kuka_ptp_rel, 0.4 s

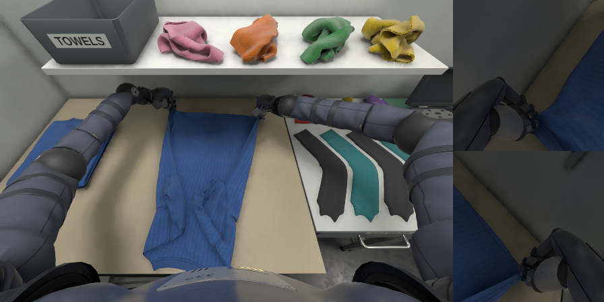R joints 79 34 -104 77 37 -30 62, 704 -144 63, 24 8 -97, 93 28 25, 0, tips 14 42 124, 21 47 125, 2 49 126, -12 47 122, -28 49 109. L joints 57 31 -51 51 79 -40 -30, 750 246 62, 21 -12 -97, -84 49 -25, 0, tips 15 -37 125, 22 -52 126, 5 -52 125, -13 -48 122, -28 -49 109. Torso joints 697. Base. Head 0 54. Camera 123 0 598, 58 0 -81, 0 -100 0

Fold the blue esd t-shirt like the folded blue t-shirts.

R: PTP_REL {A1 4.79, A2 -2.84, A3 -5.14, A4 -3.07, A5 12.73, A6 6.67, A7 -11.47}
L: PTP_REL {A1 1.92, A2 -1.10, A3 -1.17, A4 0.88, A5 0.79, A6 -2.00, A7 -0.43}
